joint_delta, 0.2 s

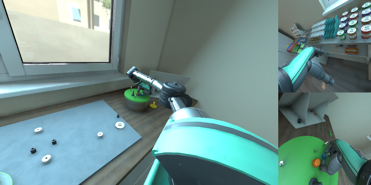R joints 99 71 -89 51 51 -102 106, 422 -727 113, -5 -5 -100, -64 -76 8, 13, tips 17 28 106, 17 66 108, 6 44 75, -10 40 64, -22 40 58. L joints 13 53 37 135 48 -116 37, 389 428 212, 0 0 -100, -86 -51 0, 96, tips 15 12 123, 21 -106 124, 4 -106 125, -13 -107 122, -28 -104 102. Torso joints 183. Base. Head -59 20. Camera 140 -80 479, 40 -81 -44, -84 -51 17

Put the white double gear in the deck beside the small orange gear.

R501499500499499500499501t500498500i499502500m500500501r500500501l500499501 B500500500 E501500
